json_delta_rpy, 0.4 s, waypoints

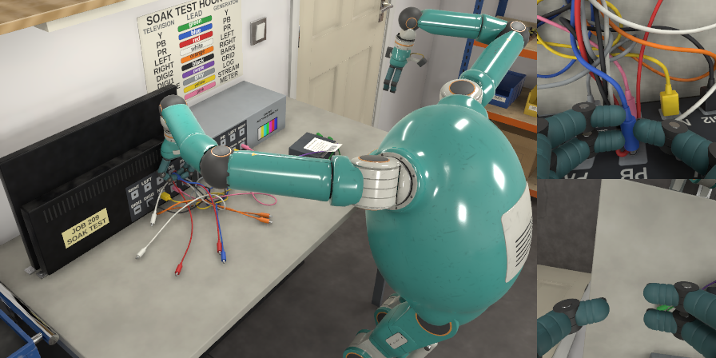R 341 -405 1051, 11 2 -99, -25 97 -1, 26, tips 0 -22 130, 12 21 131, -12 21 130. L 635 284 931, 9 -4 -99, 20 98 -2, 5, tips 0 14 130, 12 -9 130, -12 -8 132. Base. Camera -332 1072 1785, 51 -64 -57, -78 -63 1

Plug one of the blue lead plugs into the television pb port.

{"right": {"position": {"x": 0.9, "y": -0.1, "z": -0.4}, "rotation": {"roll": 0.0, "pitch": 0.1, "yaw": 0.0}, "thumb": {"thumb_x": 0.0, "thumb_y": 0.3, "thumb_z": 0.1}, "index": {"index_x": 0.0, "index_y": -0.4, "index_z": -0.2}, "middle": {"middle_x": 0.0, "middle_y": 0.0, "middle_z": -0.1}}, "left": {"position": {"x": 11.5, "y": -0.4, "z": 2.1}, "rotation": {"roll": -0.3, "pitch": -1.5, "yaw": 0.0}, "grip": 0.00, "thumb": {"thumb_x": 0.0, "thumb_y": -15.0, "thumb_z": -10.0}, "index": {"index_x": 0.0, "index_y": 11.0, "index_z": -6.0}, "middle": {"middle_x": 0.0, "middle_y": 14.1, "middle_z": -8.6}}}
